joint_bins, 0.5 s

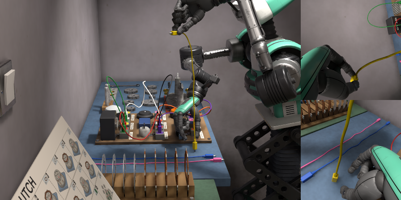R joints 95 -5 -92 93 49 -57 90, 391 299 41, -17 40 -90, 89 45 3, 17, tips 15 25 124, 15 69 125, 6 43 74, -10 40 66, -22 39 59. L joints 94 71 -19 116 80 -101 -33, 438 363 406, 58 50 -64, -65 76 0, 1, tips 15 -36 124, 16 -59 125, 7 -45 65, -10 -42 58, -21 -41 52. Torso joints 191. Base. Camera 511 1677 591, 1 -96 -29, -100 0 -2

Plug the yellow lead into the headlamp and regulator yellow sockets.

116 115 129 111 127 137 106 44 128 128 128 128 128 128 128 128 128 128 128 128 128 128 128 128 128 128 128 128 128 128 0 128 128 128 128 128 128 128 128 128 128 128 128 128 128 128 128 128 128 128
